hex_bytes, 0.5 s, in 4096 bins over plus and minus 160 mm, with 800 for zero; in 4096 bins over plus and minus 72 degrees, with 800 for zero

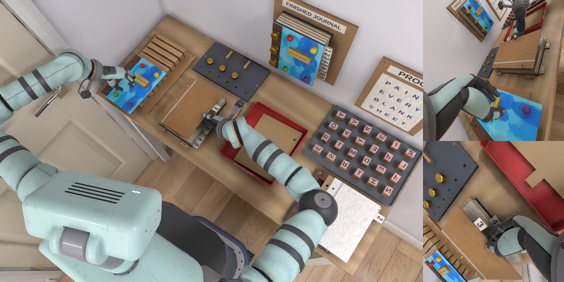R -141 963 466, -78 15 61, 17 99 -2, 0, tips 13 35 104, 20 45 105, 6 44 105. L -403 909 565, 0 100 0, -92 -1 -39, 21, tips 13 -23 104, 20 -56 105, 5 -56 105. Base. Camera 1029, -12 92 36, 99 12 0

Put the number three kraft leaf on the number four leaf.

80281E81379F7F2824FFF7D47278B982287F85980E87B869800800800800800800BE0800800800800800800800800800800800800
